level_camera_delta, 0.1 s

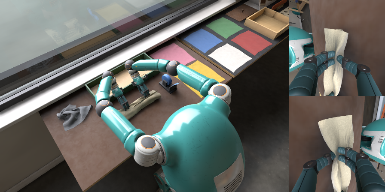R -11 1083 818, 43 70 -56, 44 -71 -55, 1, tips 0 -9 144, 12 9 146, -12 9 146. L -144 1081 719, 44 70 -56, -42 71 56, 2, tips 0 8 143, 12 -11 146, -12 -11 146. Base. Camera 1119, -2 80 60, 100 2 0

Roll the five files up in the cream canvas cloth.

R500500500502501502499t500514493i500488495m500487495 L500503499502500503498t500488494i500514494m500514494 B500500500
